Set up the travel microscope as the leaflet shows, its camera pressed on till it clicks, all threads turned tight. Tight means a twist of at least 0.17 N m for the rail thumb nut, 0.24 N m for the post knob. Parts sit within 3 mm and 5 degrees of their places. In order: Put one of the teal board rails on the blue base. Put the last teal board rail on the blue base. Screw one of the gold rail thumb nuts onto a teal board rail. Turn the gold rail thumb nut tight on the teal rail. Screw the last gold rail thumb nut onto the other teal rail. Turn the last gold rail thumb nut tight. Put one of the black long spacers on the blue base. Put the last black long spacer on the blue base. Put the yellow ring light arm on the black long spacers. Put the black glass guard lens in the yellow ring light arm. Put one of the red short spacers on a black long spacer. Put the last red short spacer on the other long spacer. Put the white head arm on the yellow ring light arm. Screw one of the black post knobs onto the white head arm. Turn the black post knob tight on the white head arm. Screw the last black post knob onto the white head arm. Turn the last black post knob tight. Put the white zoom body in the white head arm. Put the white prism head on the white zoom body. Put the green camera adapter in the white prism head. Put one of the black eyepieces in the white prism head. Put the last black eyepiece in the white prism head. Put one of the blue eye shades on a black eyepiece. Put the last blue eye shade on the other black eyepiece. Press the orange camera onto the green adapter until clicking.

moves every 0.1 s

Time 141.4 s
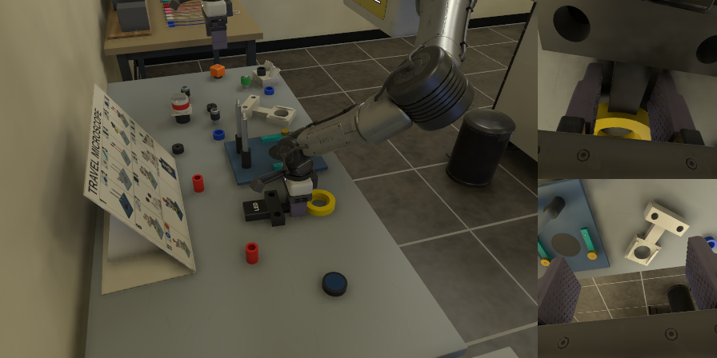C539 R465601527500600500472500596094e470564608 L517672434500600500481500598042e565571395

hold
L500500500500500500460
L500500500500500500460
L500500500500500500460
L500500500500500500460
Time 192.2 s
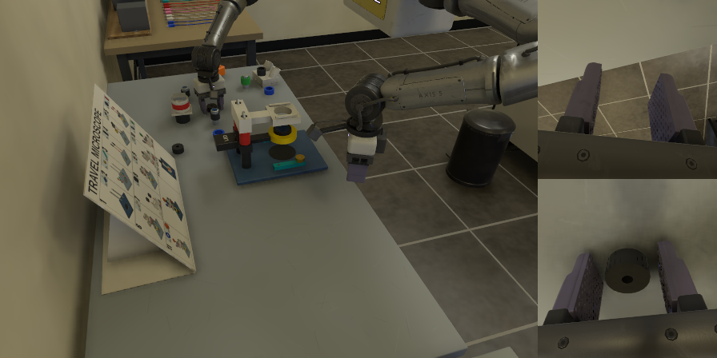C539 R451671556500600500410500456050e481588623 L549635423500600500519500598043e615554390

R500500500
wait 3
R500500500
hold
hold
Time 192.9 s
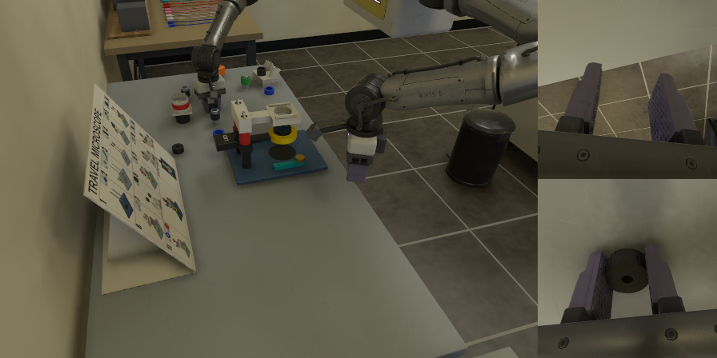C539 R451671556500600500410500456031e481588623 L549635423500600500519500598043e615554390

R501488499500498500500
R502475495500495500500
R505464485500484500500e491479498
R510461474500472500500
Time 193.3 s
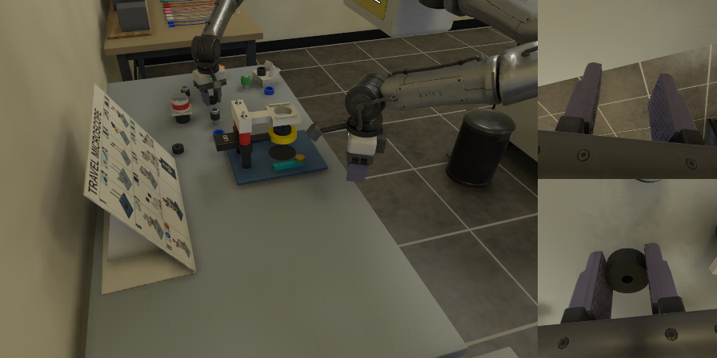C539 R453660552500600500418500442031e479583624 L549635423500600500519500598043e615554390

R514458466500465500500
R516458464500463500500
R515458465500463500500
R514459466500463500500
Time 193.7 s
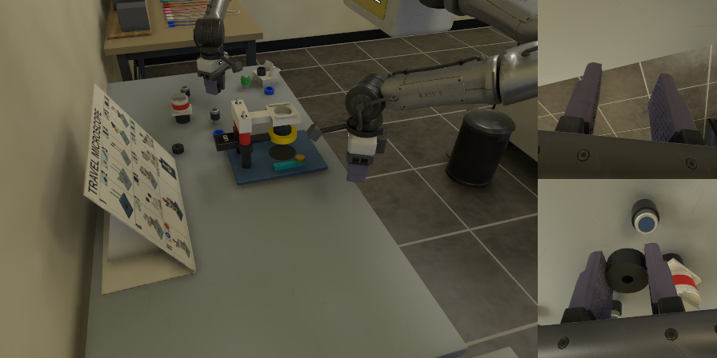C539 R459642538500600500459500409031e474575616 L549635423500600500519500598043e615554390

R515460464500463500500
R516462462500463500500e489476468
R517467460500463500500
R518472458500462500500
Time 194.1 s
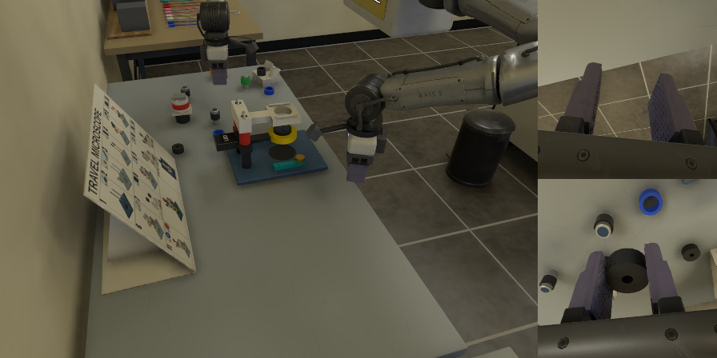C539 R465629524499600500506500400031e470565604 L549635423500600500519500598043e615554390

R519478455501462499500
R520483452500463499500
R520487452500465500500
R519491455500467500500
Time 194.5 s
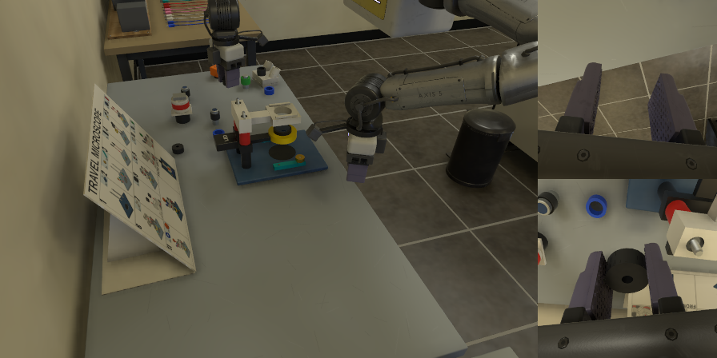C539 R475620502500600500561500421031e469562585 L549635423500600500519500598043e615554390

R517494461500472500500
R513497469499477500500
R509502479499484500500
R505506488500491500500
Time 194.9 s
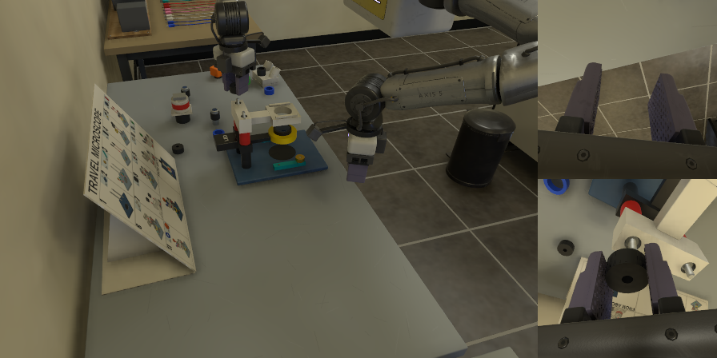C539 R480620491500600500581500441031e472562571 L549635423500600500519500598043e615554390

R502506495500496500500e502500492
hold
hold
R500500500
hold
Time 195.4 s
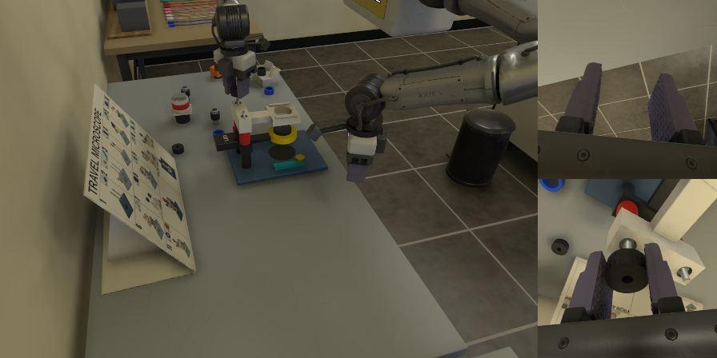C539 R480621489500600500583500444031e472562570 L549635423500600500519500598043e615554390

R500504500
R499507500
R499509500
R500508500
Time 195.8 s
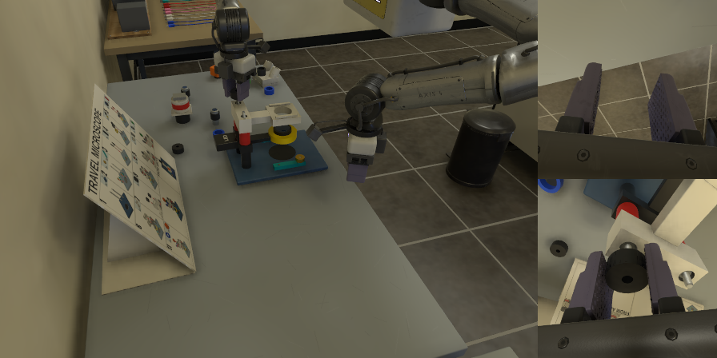C539 R480624489500600500583500444031e472563570 L549635423500600500519500598043e615554390

R500507500
R500508500
R500505500500500501500
hold
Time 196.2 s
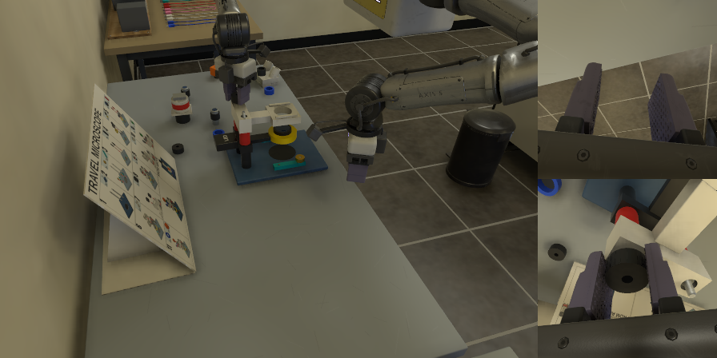C539 R480626489500600500583500444031e473564569 L549635423500600500519500598043e615554390

hold
hold
R499501500500523500500
R499501500500546500500
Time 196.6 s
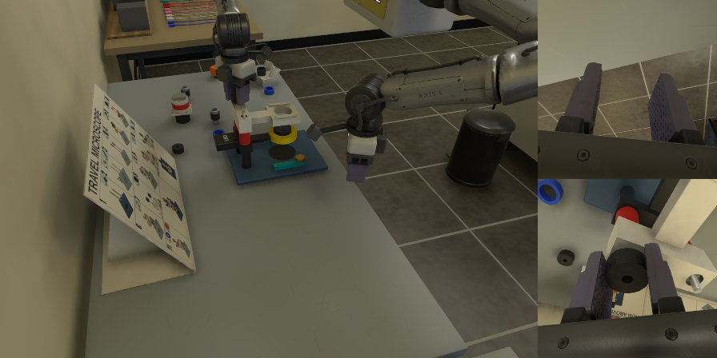C539 R480626489500600500569500428031e473565570 L549635423500600500519500598043e615554390

R499501500500557500500e501506499
R499501499500559500500
R499501499500559501500
R499501499500559501500e501506501
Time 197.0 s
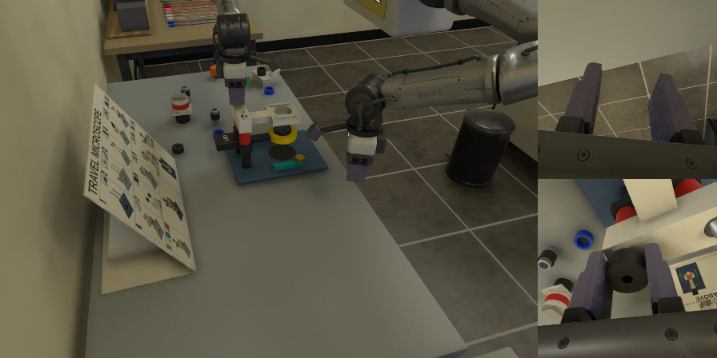C539 R480626490500600500504500400031e473568570 L549635423500600500519500598043e615554390

R500501499500559500500
R500501499499559500500
R500501499499558500500e501507501
R499501499500558500500
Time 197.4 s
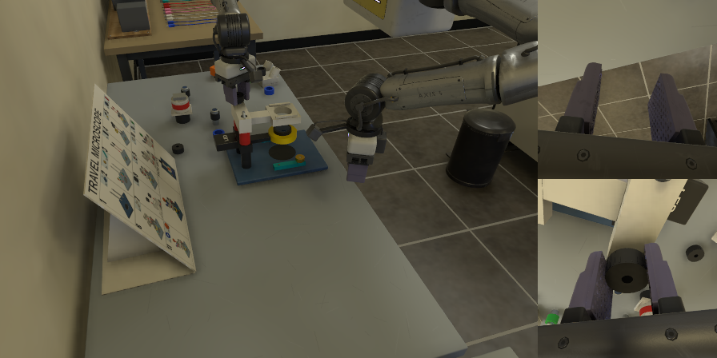C539 R480626490500600500422500438031e473570570 L549635423500600500519500598043e615554390

R499501499500559500500
R499501499499559500500
R499501499499559500500
R499501499500559500500e502508500
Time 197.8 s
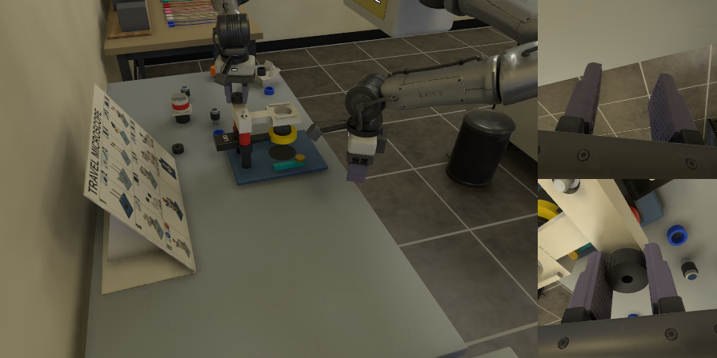C539 R480626490500600500401500517031e474575571 L549635423500600500519500598043e615554390

R499501499500559500500
R499501499499559501500
R499501499499559501500
R499501499500559500500
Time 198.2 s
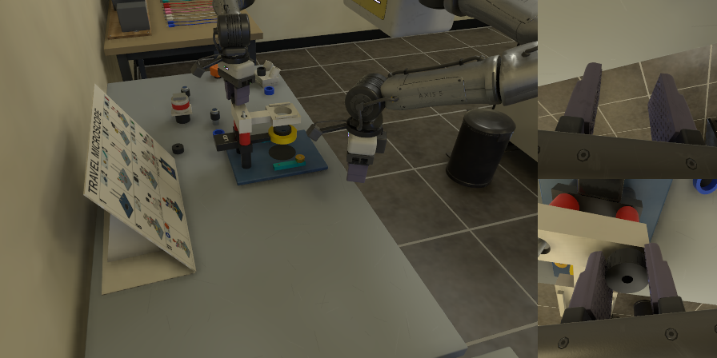C539 R480626490500600500447500585031e475579571 L549635423500600500519500598043e615554390

R499501499500558500500e504510500
R499501499499558500500
R499501499499559501500
R499501499500559501500
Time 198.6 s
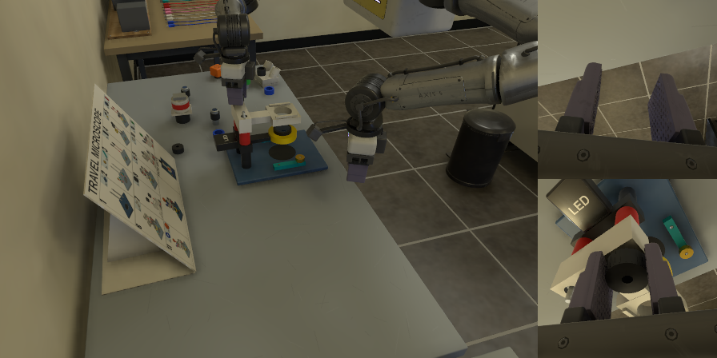C539 R480626490500600500527500596031e477584571 L549635423500600500519500598043e615554390

R499501499500559500500e506514499
R499500499499559500500
R499500500499559500500
R499500500499555500500e507513499
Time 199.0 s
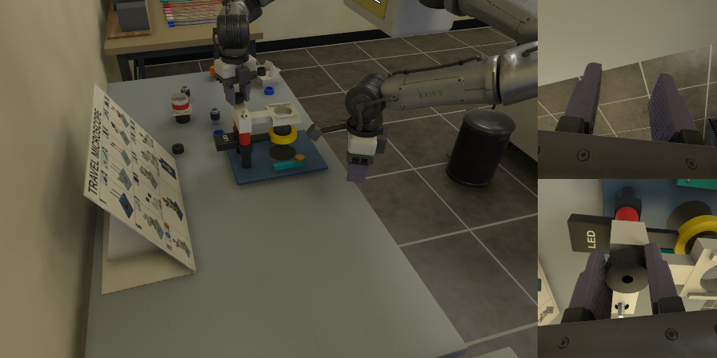C539 R480626489500600500590500544031e480590571 L549635423500600500519500598043e615554390

R499500500500535500500
R499500500500514500500
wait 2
R499500500500499500510
hold
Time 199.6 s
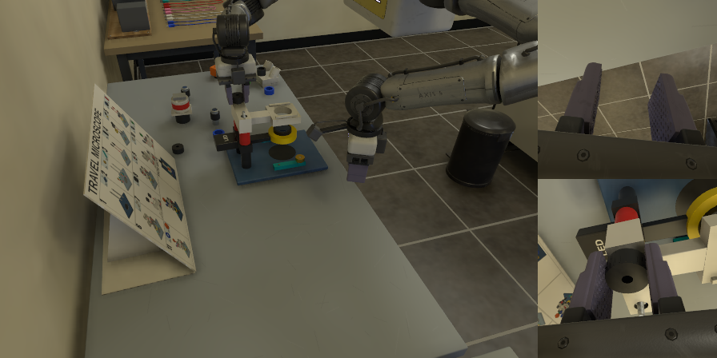C539 R480626489500600500597500524031e481592570 L549635423500600500519500598043e615554390

hold
hold
hold
hold
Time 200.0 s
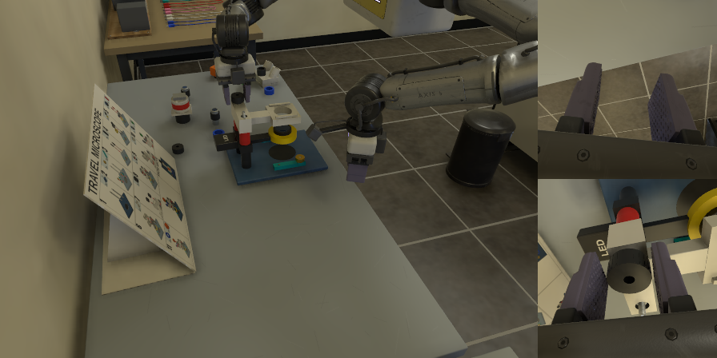C539 R480626490500600500597500524041e481592570 L549635423500600500519500598043e615554390

R500500500500497500500
R500500499500478500500
R500500499500458500500
R500500500500448500500e492485502
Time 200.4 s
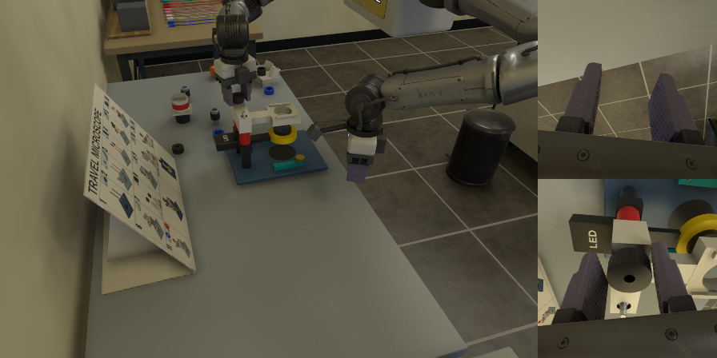C539 R480626489500600500580500560041e480590570 L549635423500600500519500598043e615554390

R500500501500446500500
R500500501500446500500
R500500500500446500500
R500500499500446500500
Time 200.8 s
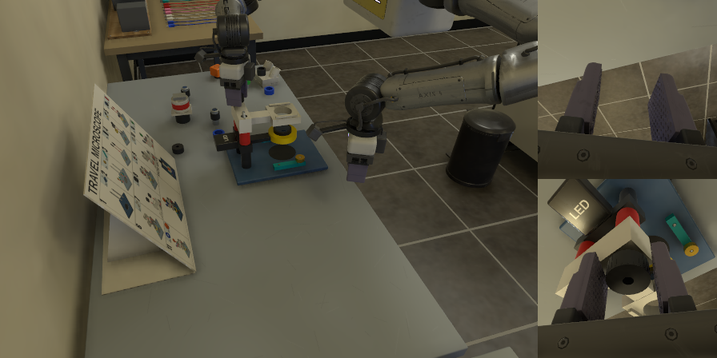C539 R480626489500600500514500599041e478584571 L549635423500600500519500598043e615554390

R500500499500446500500e495487500
R500500500500446500500
R500499500500446500500
R501500500501446500500e496487500
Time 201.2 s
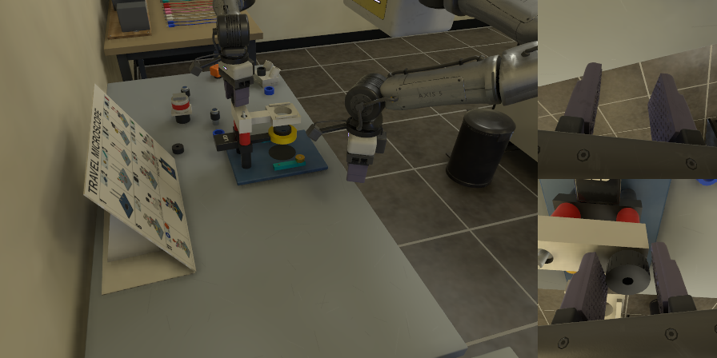C539 R480626489500600500440500580041e476579571 L549635423500600500519500598043e615554390

R500500500501446500500
R500500500500445500500
R500500500500445500500
R500500500500446500500
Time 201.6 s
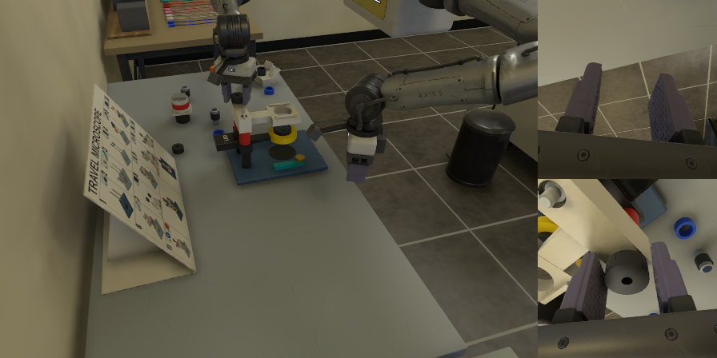C539 R480626489500600500401500514041e474575571 L549635423500600500519500598043e615554390

R500500500500446500500e497488499
R500500500500446500500
R500500500501446500500
R500500500501446500500
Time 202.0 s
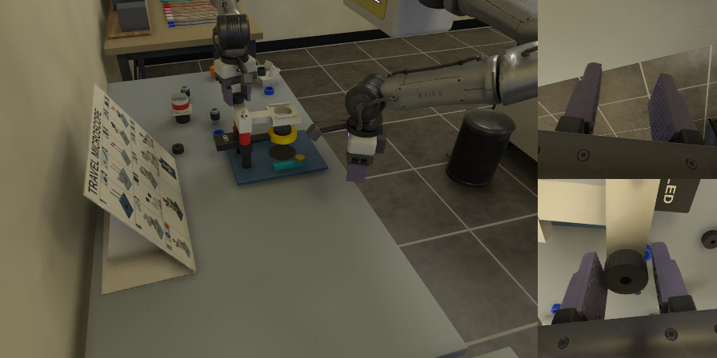C539 R480626489500600500420500440041e474571570 L549635423500600500519500598043e615554390

R500500500500446500500
R500500500500446500500
R500499500500446500500e498490500
R500499500500446500500
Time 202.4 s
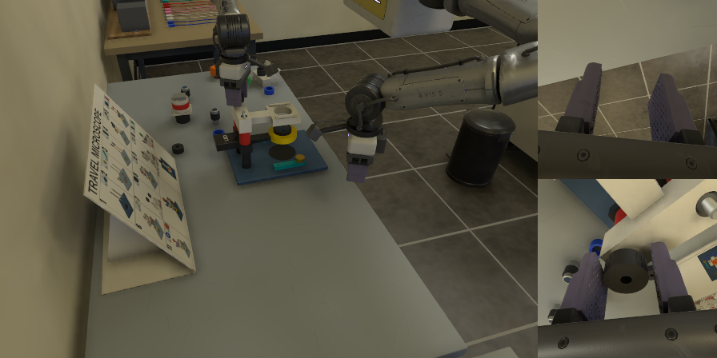C539 R480626489500600500486500401041e473568570 L549635423500600500519500598043e615554390

R500500500500446500500
R500500500500445500500
R500500500500445500500
R500500500500446500500e499492499
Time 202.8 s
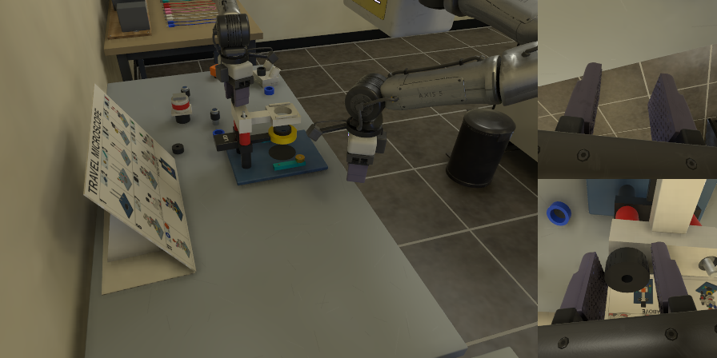C539 R480626489500600500560500420041e473566570 L549635423500600500519500598043e615554390

R500500500500450500500
R500500500500468500500
R500500500500487500500
hold
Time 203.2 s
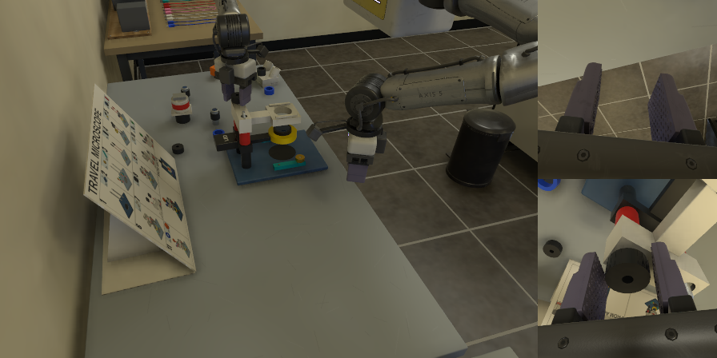C539 R480626489500600500586500449041e472564569 L549635423500600500519500598043e615554390

hold
R500500500500501500487
hold
hold
hold
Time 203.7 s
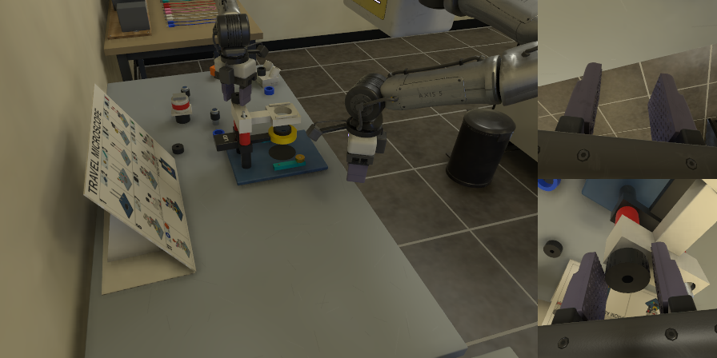C539 R480626489500600500586500448040e472564569 L549635423500600500519500598043e615554390

hold
hold
R499500500500504500500
R499500500500523500500
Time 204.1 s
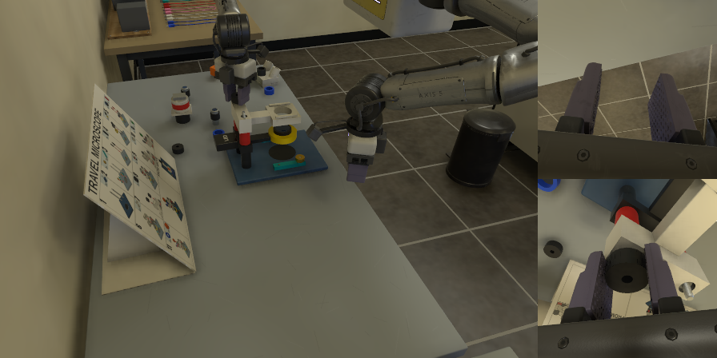C539 R480626489500600500585500448031e472564569 L549635423500600500519500598043e615554390

R500500500500544500500
R500500500500555500500
R500500500500558500500e501505499
R500500500500558500500
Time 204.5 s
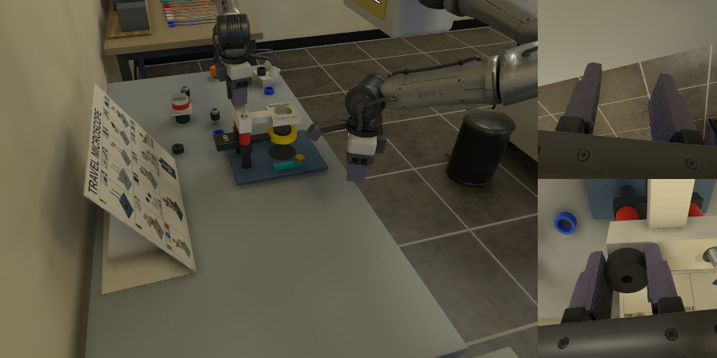C539 R480626489500600500529500404031e473567570 L549635423500600500519500598043e615554390

R500500499500558500500
R500500499500558500500e501506501
R500500499500558500500
R500500499500558500500
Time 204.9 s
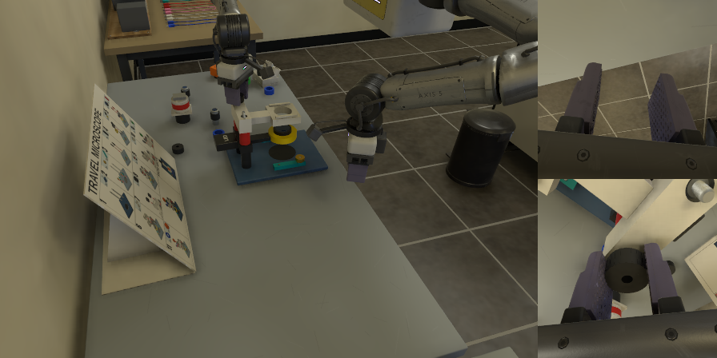C539 R480626490500600500448500414031e473569570 L549635423500600500519500598043e615554390

R500500499499558500500
R500500499499558500500e501506501
R500500499500558500500
R499500498500558500500
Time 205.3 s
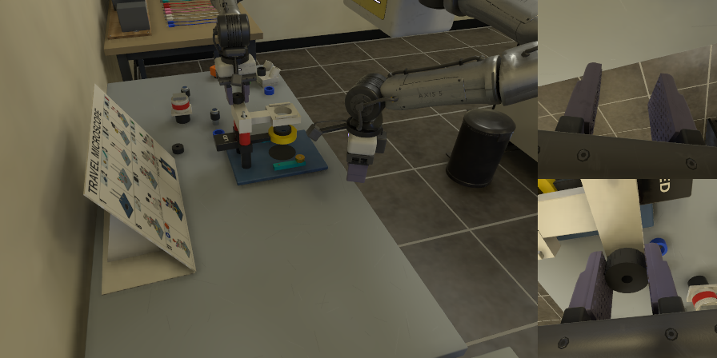C539 R480626490500600500402500481031e474572571 L549635423500600500519500598043e615554390

R499500498500558500500
R499500498499558500500
R499500498499558501500e503510501 L499499499
R499500498500558501500
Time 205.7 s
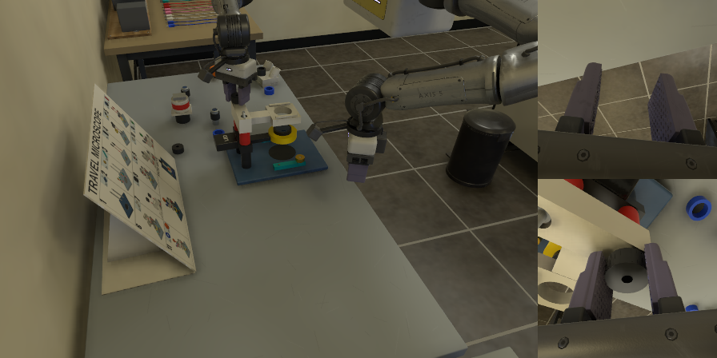C539 R480626490500600500420500560031e475577571 L549635423500600500519500598043e615554390

R499500499500558500500
R498500499499558500500e503510500
R498500499500558500500
R498500499500558501500
